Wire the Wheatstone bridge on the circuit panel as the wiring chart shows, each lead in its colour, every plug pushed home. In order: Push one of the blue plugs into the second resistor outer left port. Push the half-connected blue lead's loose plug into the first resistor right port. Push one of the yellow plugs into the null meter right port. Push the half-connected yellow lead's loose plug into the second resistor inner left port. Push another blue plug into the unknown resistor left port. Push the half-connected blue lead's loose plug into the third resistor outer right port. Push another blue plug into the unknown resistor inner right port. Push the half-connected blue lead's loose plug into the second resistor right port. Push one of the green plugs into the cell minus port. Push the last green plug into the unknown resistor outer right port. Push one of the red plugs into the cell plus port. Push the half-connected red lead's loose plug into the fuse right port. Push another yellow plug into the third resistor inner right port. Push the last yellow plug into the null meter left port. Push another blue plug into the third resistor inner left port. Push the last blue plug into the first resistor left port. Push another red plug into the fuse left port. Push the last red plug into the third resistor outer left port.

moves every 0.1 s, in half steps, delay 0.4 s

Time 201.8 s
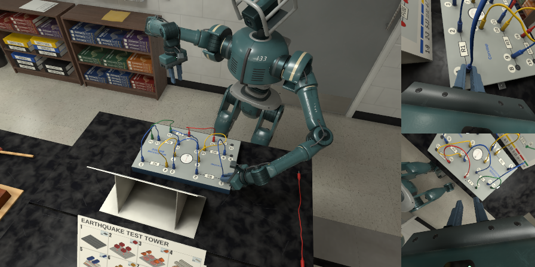C547 R474677499509599488422500437026e445651571 L527755423443570542560500580011e621702436

hold
L500496500500500500510
hold
hold
L500502500
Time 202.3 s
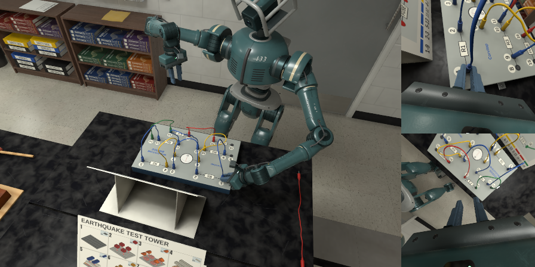C547 R474677499510599488422500437026e445650571 L526755423443571542559500580011e621702436

L502498497
L520480487
L539458474498504499500
L558448466495520494500
L564450461488540489500
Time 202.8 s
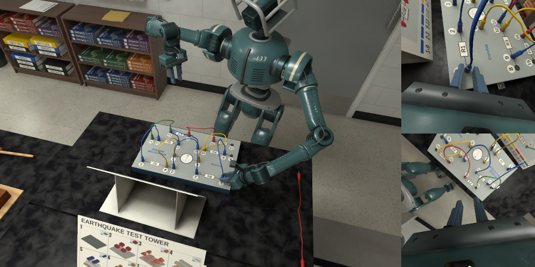C547 R474677499509599488422500437026e445650571 L527754422443571542559500581021e621701436

L558466459482556484500
L549480461478566483504
L541490461476570485500
L539492457474572488500
